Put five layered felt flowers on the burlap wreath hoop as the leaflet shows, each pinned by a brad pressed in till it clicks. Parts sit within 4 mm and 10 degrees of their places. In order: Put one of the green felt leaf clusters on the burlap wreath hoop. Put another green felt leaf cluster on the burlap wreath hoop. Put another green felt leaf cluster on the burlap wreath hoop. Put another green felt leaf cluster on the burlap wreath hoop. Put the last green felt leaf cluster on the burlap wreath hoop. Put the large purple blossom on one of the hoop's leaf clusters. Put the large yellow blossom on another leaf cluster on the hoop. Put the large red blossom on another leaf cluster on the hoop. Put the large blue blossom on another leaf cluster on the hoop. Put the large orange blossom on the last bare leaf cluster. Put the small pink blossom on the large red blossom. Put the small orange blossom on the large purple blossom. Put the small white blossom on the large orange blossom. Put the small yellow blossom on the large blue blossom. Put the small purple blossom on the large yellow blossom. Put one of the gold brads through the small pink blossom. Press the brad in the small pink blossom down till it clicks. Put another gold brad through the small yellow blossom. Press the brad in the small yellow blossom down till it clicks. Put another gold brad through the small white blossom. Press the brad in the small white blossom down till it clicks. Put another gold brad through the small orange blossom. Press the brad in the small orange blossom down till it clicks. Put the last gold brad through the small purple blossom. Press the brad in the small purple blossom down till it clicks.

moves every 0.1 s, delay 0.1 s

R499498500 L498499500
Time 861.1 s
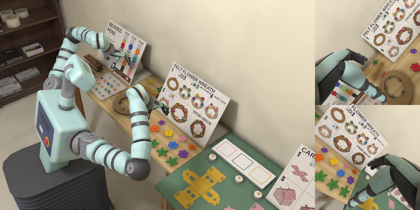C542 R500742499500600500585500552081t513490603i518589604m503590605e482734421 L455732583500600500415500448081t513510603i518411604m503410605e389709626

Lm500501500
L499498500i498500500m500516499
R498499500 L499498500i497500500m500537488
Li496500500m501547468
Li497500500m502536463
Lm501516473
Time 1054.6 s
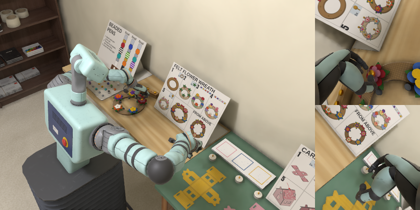C542 R545787482501600501571499571021t513516591i514563591m505537562e502711403 L479805604500600500401500484007t515475591i515446592m505464562e385770619

Li500503500
Lt500499500
Lt500501500i500501500
Lt500500499i500503499
L499499499t500499500i500501500
L499502499t500498499i500502499
L499506500t500499500i500499500
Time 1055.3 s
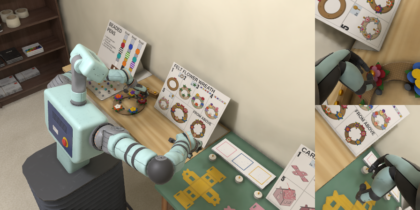C542 R545787482501600501571499571021t513516591i514563591m505537562e502711403 L479805604500600500401500484002t515472590i515452591m505464562e385770619

L499507500
L499509500t500499501
Li500500501
L499506501t501498500i500501501
L499501501t500500501i499499501
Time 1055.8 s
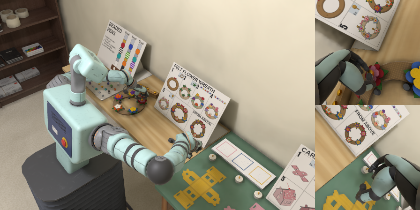C542 R544787482501600501571499571021t513516591i514563591m505537562e502711403 L479806604500600500401500484001t514471589i516451590m505464562e385771618

L499496501t500504502i499495502
L499495500t500507503i499492502
Lt500506501i499493501
L499501499
L500506500
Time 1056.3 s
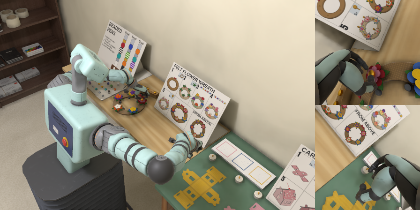C542 R545787482501600500571499571021t513516591i514563591m505537562e502711403 L479805604500600500401500484010t514477591i515445592m505464562e385770619

hold
hold
L499499500
Lt500495500i500505500
hold
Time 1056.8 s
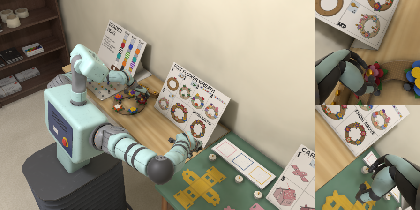C542 R545787482501600501571499571021t513516591i514563591m505537562e502711403 L479808604500600500401500484012t514478591i514443591m505464562e385771618

hold
Lt500502500i501505500
Li501505500
Lt500501499i500501499
Lt500498498i500502498m500500499
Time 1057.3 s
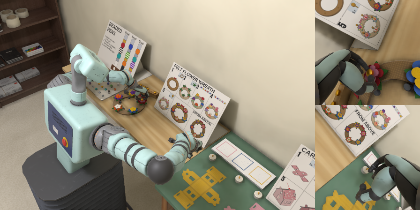C542 R545787482501600501571499571021t513516591i514563591m505537562e502711403 L479807604500600500401500484007t514477591i515450592m505464562e385771618

Lt500494498i500503498m500500497
L499497499
L499495499i501505498m500500497
L499495500t501495499m500500497
Lt501496499
Lt501495498i501505498m500500497
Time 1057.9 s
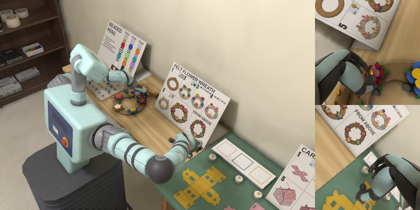C542 R545787482501600501571499571021t513516591i514563591m505537562e502711403 L479807604500600500401500484005t514474590i515451591m505464558e385770618

Lt501494498
Lm500500498
L499499500
L499501500i501506497m500499498
L499502500t500497499i500503499m500500499
Lt500500501i500500501m500500501
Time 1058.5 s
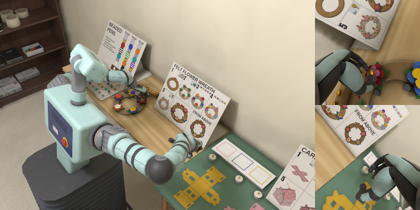C542 R545787482501600501571499571021t513516591i514563591m505537562e502711403 L479807604500600500401500484005t514474591i516451592m505463554e385770618

Lt500501500i500499500
L499502500t500502500i500498500
Lt500503500i500497500
Lt500504500i500496500
Lt499507500i499492500m500500503
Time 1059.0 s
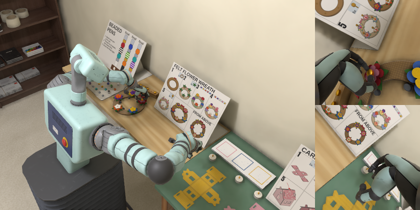C542 R545787482501600501571499571021t513516591i514563591m505537562e502711403 L479807604500600500401500484008t514477591i515449592m505463555e385771618

Lt500505500m500500505
Lt500501500m500500505
Lm500500504
L499495500
L499490500
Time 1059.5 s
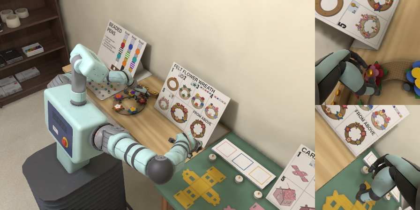C542 R545787482501600501571499571021t513516591i514563591m505537562e502711403 L479807604500600500401500484016t514480590i514441592m505463561e385771618

L501488502m500500501
L506491506
L512494510
L516495514
L521496518
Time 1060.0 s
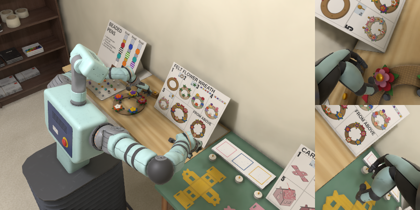C542 R545787482501600501571499571021t513516591i514563591m505537562e502711403 L483803608499600500401499484015t514480590i514441592m505464562e388769619

L525497522
L524497522
L521497519
L516497515
L511498510
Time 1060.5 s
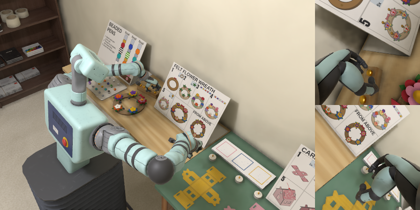C542 R545787482501600501571499571021t513516591i514563591m505537562e502711403 L497802618499600500401499484015t514480590i514441592m505464562e400767618

L506499506
L502498503
hold
hold
hold
L499505500500499499500
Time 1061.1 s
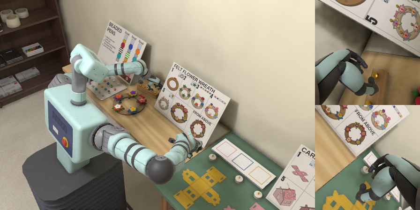C542 R545787482501600501571499571021t513516591i514563591m505537562e501711403 L499802621500600500401500484015t514480590i514441592m505464562e403766617

L499511500
L499511499
L499508499
L499505499
hold
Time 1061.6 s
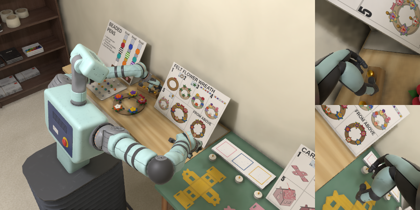C542 R545787482501600501571499571021t513516591i514563591m505537562e502711403 L499807621500600500401500483015t514480590i514441592m505464562e403769616

L499500500
Lt500497500i500503500
L498499500t500495500i500505500
hold
Li500504500
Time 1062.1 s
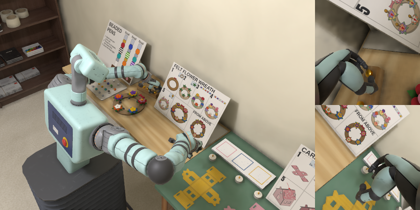C542 R545787482501600501571499571021t513516591i514563591m505537562e502711403 L499808621500600500401500483011t514477590i514444591m505464562e403769616

Li500504500
Lt500498500i500504500
Lt500498500i500504500
Lt500501500i500500501
L499498500t500501499i500500499m500500499
L499496500m500500498
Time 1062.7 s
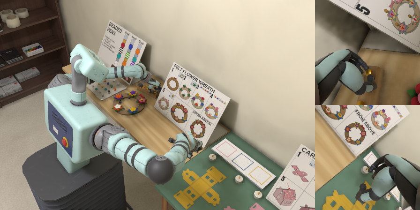C542 R545787482501600501571499571021t513516591i514563591m505537562e502711403 L499808621500600500401500483006t514475591i515449592m505464562e403769616

L499492500t500498499i500502499
L499487500i500502500m500500498
L499484499
L499483499
L498482500
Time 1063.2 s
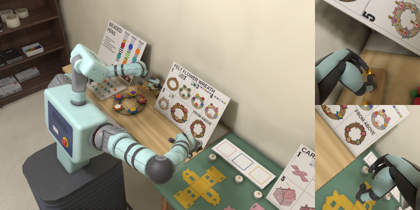C542 R545787482501600501571499571021t513516591i514563591m505537562e501711403 L499803621500600500401500483006t514475590i515449591m505463560e403767617

L494482499500502500500
L488483497500504500500
L480485495500506500500
L473488493500507500500
L469490491499508500500
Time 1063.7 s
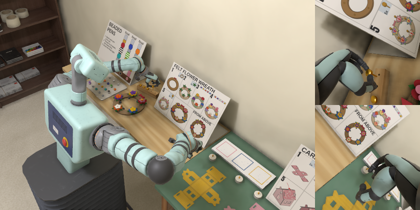C542 R545787482500600501571499571021t513516591i514563591m505537562e502711403 L495795620500600501401501489006t514475590i515449591m506463559e398763620

L468492490499509500500
L470494487500509501500
L472495484500509501500
L475497480499509500500
L478499476499508500500
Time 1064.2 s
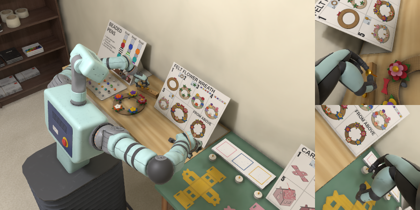C542 R545787482501600501571499571021t513516591i514563591m505537562e502711403 L478791613501600501400501505006t514475590i515449591m506463559e383760622

L482501472499508501500e489504498
L486503470499509501500
L489504469499509500500
L491505469499508500500
L492506469500508501500
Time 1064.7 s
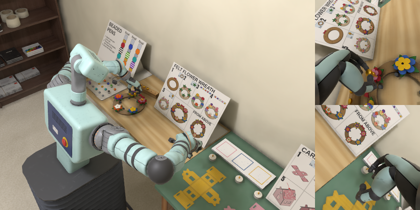C542 R545787482501600501571499571021t513516591i514563591m505537562e502711403 L469793598501600500402501521006t514475590i515449591m506463559e376762622

L493508470500509501500
L494509477499507500500
L495510485499505500500
L497506492500503500500
L499501497
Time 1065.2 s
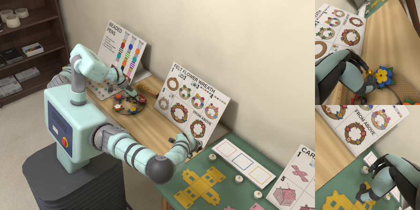C542 R545787482501600501571499571021t513516591i514563591m505537562e502711403 L466798585500600500406500534006t514475590i515449591m506463559e377766620

hold
hold
L500502500499500497500
L501506500498500494500
L500507500
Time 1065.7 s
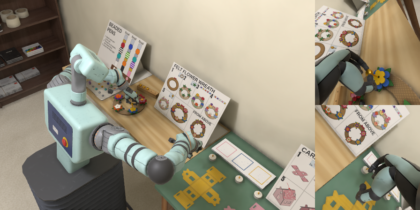C542 R545787482501600501571499571021t513516591i514563591m505537562e502711403 L466800584503600499406503535006t514475590i515449591m506463559e377767620

L499506500
L499506499
L499507499
L499507500
L499506500500500499500
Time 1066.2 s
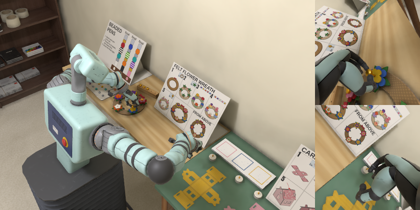C542 R545787482501600501571499571021t513516591i514563591m505537562e502711403 L467804584505600498406505535006t514475590i515449591m506463559e374771618

L499505500
L499504500
L499502500
hold
hold
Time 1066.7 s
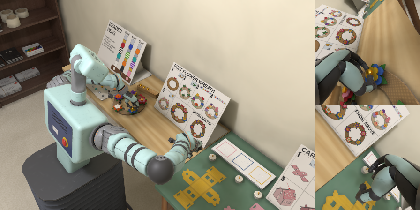C542 R545787482501600501571499571021t513516591i514563591m505537562e502711403 L467807584506600498406506535006t514475590i515449591m506463559e374773617

L499500499t501499500i501503499
Lt501498500m500500499
L499500500t500499500i500501500m500500499
Lt499500500i499499500m500500501
Lt499502500i499498500m500500501
Lt500503501i500497500
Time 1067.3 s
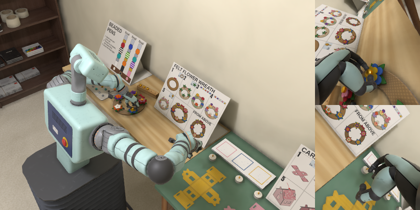C542 R545787482501600501571499571021t513516591i514563591m505537562e502711403 L467808584506600498406506535006t514475590i515449592m506463559e374773616

Lt500503500
Lt500501500i500497500
Lt500499500m500500501
L499498500500500501500m500500502
L499494499501500503500
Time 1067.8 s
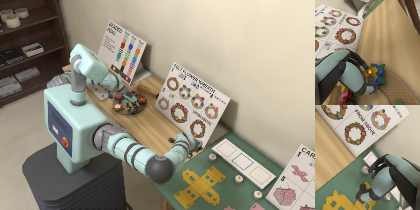C542 R545787482501600501571499571021t513516591i514563591m505537562e502711403 L467808584506600498406506535011t514477591i515445592m506464560e374773616

L499491499502500505500m500500502
L498493500501500504500
hold
L499498500
Lt501497500i500503500
Lt501495500i500505500
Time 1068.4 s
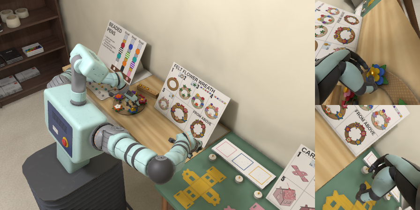C542 R545787482501600501571499571021t513516591i514563591m505537562e502711403 L466805584500600500406500535010t514477591i515445592m506464562e376770618

hold
Li500504500
Li500502500
Lt500499500
Lt500502499i500502499
Lt500499498i501504498m500500498
L499499500t500499500i500500501m499500500
L499502500i500499501
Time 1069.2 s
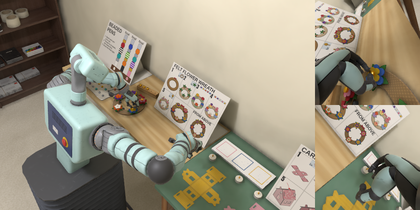C542 R545787482501600501571499571021t513516591i514563591m505537562e502711403 L466805584500600500406500535002t515472590i515452591m506464562e376770618

L499505500m500500501
L499508500
L499509500i499498502
L499509500
L499507500t500500501i499498502e500508497
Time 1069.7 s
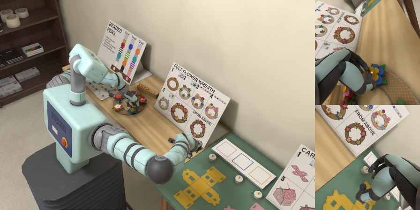C542 R544787482501600501571499571021t513516591i514563591m505537562e502711403 L466806584501600500406501535001t515471589i516452590m505464562e376771618

L499502500t500502501i499496502
L499496500t500505502i499493502
L499495500t500507502i499492502
L499497499t500505501i499494501
L499502499
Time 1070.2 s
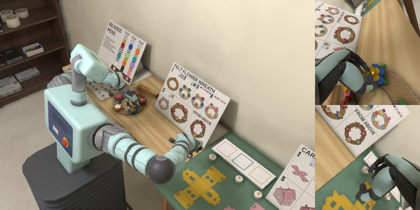C542 R545787482500600500571499571021t513516591i514563591m505537562e502712403 L466805584500600499406500535008t515475591i515446591m505464562e377771618

L500506499
L500505499
hold
hold
Lt500497500i500503500
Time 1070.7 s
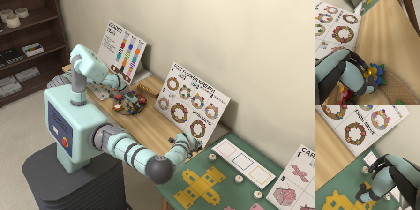C542 R545787482501600501571499571021t513516591i514563591m505537562e502711403 L467808584500600500406500535012t515478591i514443592m505464562e377773617

Lt500495500i501505500
Li501505500
Lt500501500i501505500
Li501505500
Lt500501499i500501499
Lt500497498i500503498m500500499
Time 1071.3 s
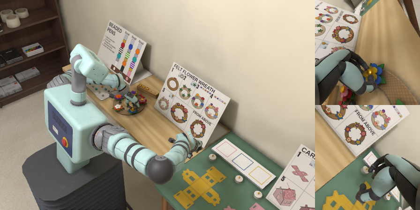C542 R545787482501600501571499571021t513516591i514563591m505537562e502711403 L467808584500600500406500535007t515476591i515449592m505464562e377773617

Lt500494497i500504497m500500497
L499498500
L499496500t501495498i501505498m500500497
L499495500m500500497
L499496500
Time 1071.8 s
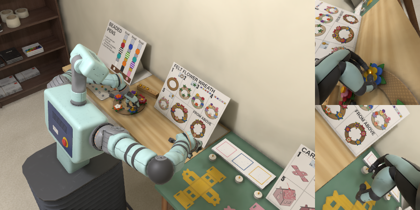C542 R545787482501600501571499571021t513516591i514563591m505537562e502711403 L467807584500600500406500535005t515474590i515450591m505463559e377772617

Lm500500497
hold
hold
L499500499m500500498
L499502499t500496499i501504498
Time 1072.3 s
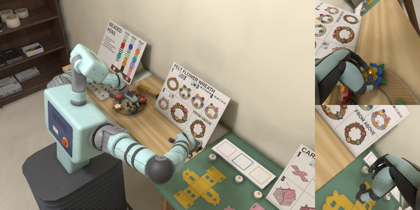C542 R545787482501600501571499571021t513516591i514563591m505537562e502711403 L467807584500600500406500535005t515474590i515450592m505463555e377772618

Lt500499500i500501500m500500499
L499499500t500501500i500499500m500500501
Lt500501500
Lt500502500i500498500
Lt500503500i500497500
Lt499506500i499493499m500500502
Lt499504500m500500504
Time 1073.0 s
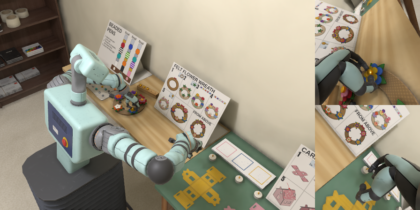C542 R545787482501600501571499571021t513516591i514563591m505537562e502711403 L467808584500600500406500535009t515477590i515448592m505463555e377772617

Lt500502500i499496500m500500505
Lm500500505
L499498500t500499500
L499493500
L499488501
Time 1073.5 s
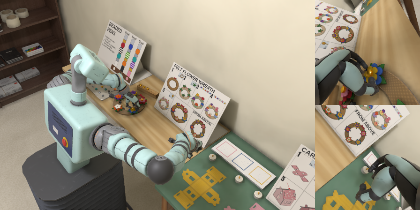C542 R545787482501600501571499571021t513516591i514563591m505537562e502711403 L467807584500600500406500535015t514480590i514442592m505464561e377772617

L502489506500498500500
L505492513500495500500
L508494522500493500500
L512496529500490500500
L515497535500489500500
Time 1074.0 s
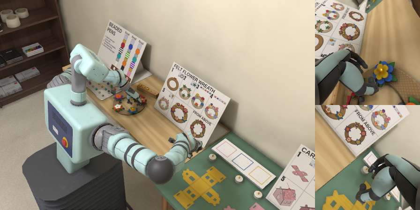C542 R545787482501600501571499571021t513516591i514563591m505537562e502711403 L469803590500600499404500528015t514480590i514442592m505464562e378769619

L516498539501489500500
L516498540501489499500
L517498540500489499500e513502499
L517497541501489500500e517502499
L516498540501488500500
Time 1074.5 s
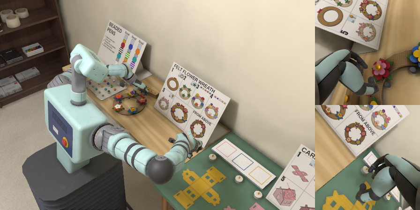C542 R545787482501600501571499571021t513516591i514563591m505537562e502711403 L479803611500600499400500508015t514480590i514442592m505464562e383768620

L514498534501488499500
L512498528501489499500
L509498521501491499500
L506498514501493500500
L502498507501496500500
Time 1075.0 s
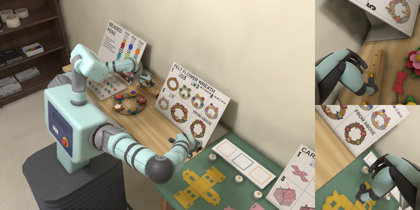C542 R545787482501600501571499571021t513516591i514563591m505537562e501711403 L487802628500600499401500488015t514480590i514442592m505464562e391767619

hold
L499499500
L499499500
L499499500
L499504499
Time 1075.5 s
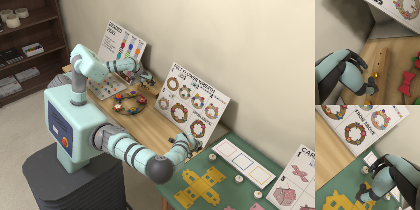C542 R545787482501600501571499571021t513516591i514563591m505537562e501711403 L488803630500600500401500484015t514480590i514442592m505464562e392767619

L499510499
L499511500
L499508500
L499504500500499499500
L499501500
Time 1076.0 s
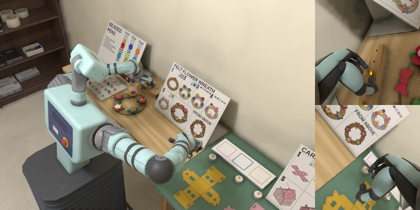C542 R545787482501600501571499571021t513516591i514563591m505537562e501711403 L488808630500600500401500484015t514480590i514442592m505464562e392769618

L499500499500500500500
L499499499
Lt501495500i501505500
L499499500
Li500505500
Li500505500
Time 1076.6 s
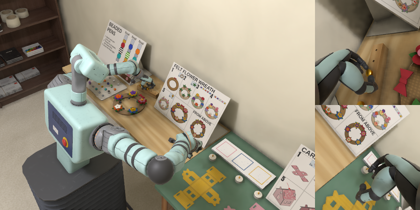C542 R545787482501600501571499571021t513516591i514563591m505537562e502711403 L488808630500600500401500484009t515476591i515446591m505464562e392770618

Lt500498500i501505500
Lt499503500i500505500
Lt499501500i500501500
Lt500500499m500500499
L499497500t500497499i500500499m500500498
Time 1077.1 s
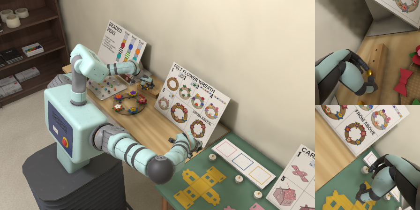C542 R545787482501600501571499571021t513516591i514563591m505537562e502711403 L488808630500600500401500484008t514477591i515450592m505464562e392769618

L499494500t501497499
L499489500m500500498
L499486499
L499484499t500499500i500502500
L499482500
